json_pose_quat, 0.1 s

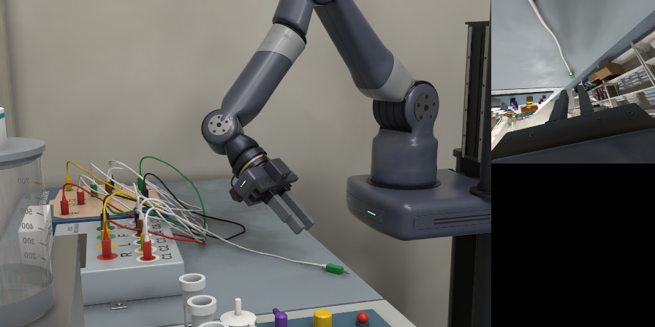R 393 267 932, -47 61 -64, -78 -63 -2, 21. Base. Camera 718 1206 1237, -23 -95 -20, -97 24 -2
{"arm": {"position": [0.393, 0.267, 0.932], "rotation": [0.192, -0.819, 0.387, 0.377], "gripper": 0.021}, "base": [0.000, 0.000, 0.000]}

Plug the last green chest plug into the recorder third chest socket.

{"arm": {"position": [0.381, 0.284, 0.909], "rotation": [0.195, -0.804, 0.404, 0.391]}}
